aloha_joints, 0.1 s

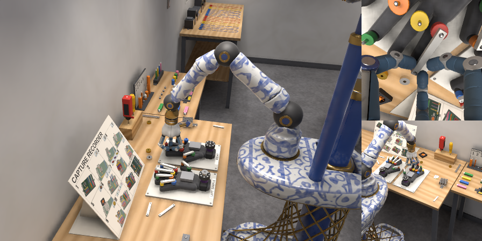R joints 14 47 8 99 -8 35 -103, 542 -61 59, 1 2 -100, -19 98 2, 16, tips 0 -18 132, 13 9 131, -12 9 132. Torso joints 590. Base. Camera 289 1164 1013, 14 -83 -54, -98 -18 3
[0.239, 0.819, 0.137, 1.722, -0.137, 0.603, -1.793, 0.11, 0.000, -0.018, 0.132, 0.013, 0.009, 0.131, -0.012, 0.009, 0.132, 0.590, 0.000, 0.000, 0.000]

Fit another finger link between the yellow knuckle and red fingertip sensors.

[0.239, 0.810, 0.139, 1.725, -0.137, 0.610, -1.795, 0.13, 0.000, -0.018, 0.132, 0.016, 0.009, 0.132, -0.016, 0.009, 0.133, 0.590, 0.000, 0.000, 0.000]
